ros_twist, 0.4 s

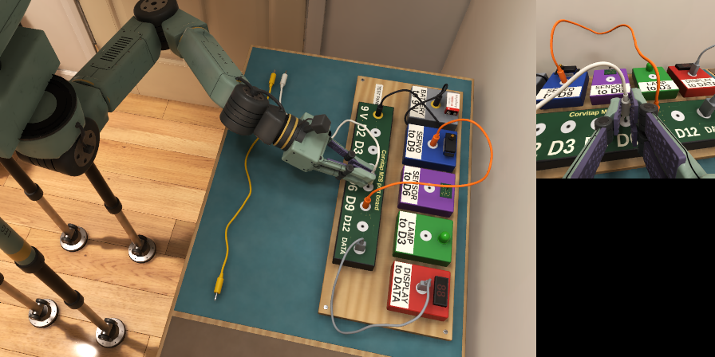R 773 76 937, 92 -11 -38, -12 -99 1, 10. Base. Camera 712 -429 1786, -11 47 -88, 98 21 -1

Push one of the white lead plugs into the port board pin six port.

twist: {linear: {x: 0.000, y: 0.000, z: 0.000}, angular: {x: 0.00, y: 0.00, z: 0.00}}
gripper: {position: 0.000}
cmd_vel: {linear: {x: 0.000, y: 0.000}, angular: {z: 0.000}}
